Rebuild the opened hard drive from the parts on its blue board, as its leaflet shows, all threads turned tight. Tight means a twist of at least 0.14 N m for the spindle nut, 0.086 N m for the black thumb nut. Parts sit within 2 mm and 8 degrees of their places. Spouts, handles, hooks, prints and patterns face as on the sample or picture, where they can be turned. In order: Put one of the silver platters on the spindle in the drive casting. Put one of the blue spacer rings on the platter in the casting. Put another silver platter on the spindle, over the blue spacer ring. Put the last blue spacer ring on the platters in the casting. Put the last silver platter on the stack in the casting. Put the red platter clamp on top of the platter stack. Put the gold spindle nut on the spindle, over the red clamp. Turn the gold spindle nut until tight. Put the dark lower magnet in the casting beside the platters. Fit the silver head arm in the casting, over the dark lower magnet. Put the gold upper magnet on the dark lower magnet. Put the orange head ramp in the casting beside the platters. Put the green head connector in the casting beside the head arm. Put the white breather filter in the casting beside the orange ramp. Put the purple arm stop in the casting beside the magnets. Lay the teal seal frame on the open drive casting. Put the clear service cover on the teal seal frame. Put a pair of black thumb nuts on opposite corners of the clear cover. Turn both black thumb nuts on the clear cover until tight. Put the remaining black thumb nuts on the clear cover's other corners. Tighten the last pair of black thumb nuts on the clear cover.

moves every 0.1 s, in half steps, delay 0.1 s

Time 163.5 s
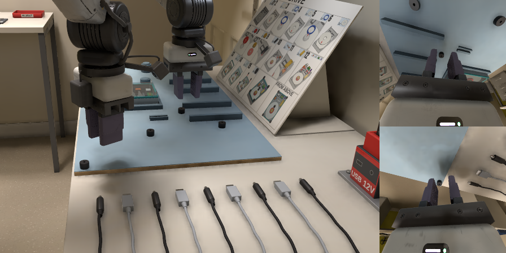C524 R464576397500600500567500426026e454471341 L506575452500600500402500479026e466499517

R467528492 L579522453500540500500
R485520495 L561520464500532500500
R498510499 L536518478498520499500
L518514489498510499500
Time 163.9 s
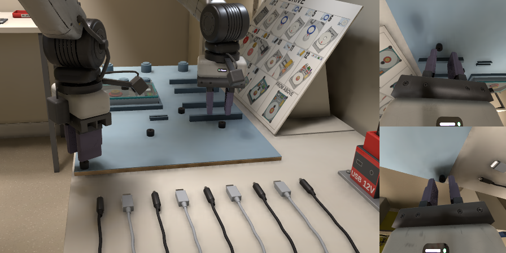C524 R459581396500600500567500426026e452472343 L520579444500600500400500503026e482499508

L505508497
R500500500
L500500500500500500500
hold
R500502500 L498502499
